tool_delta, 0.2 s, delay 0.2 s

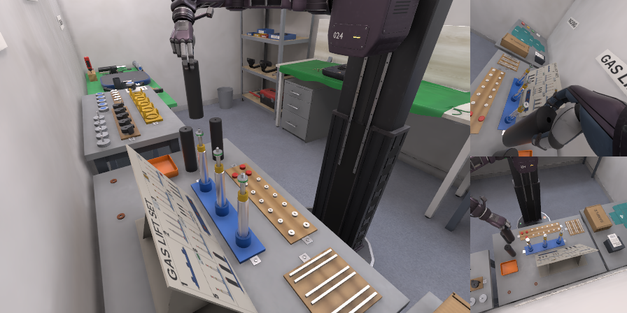R -140 155 763, 0 100 0, 1 0 -100, 43, tips 13 9 105, 21 63 105, 5 64 105, -8 35 47, -18 35 43. Base. Camera 561, -1 54 84, 100 2 0

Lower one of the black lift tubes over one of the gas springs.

R516588479500500499485t501524496i498486497m500489497r500499501l500500500 B500500500
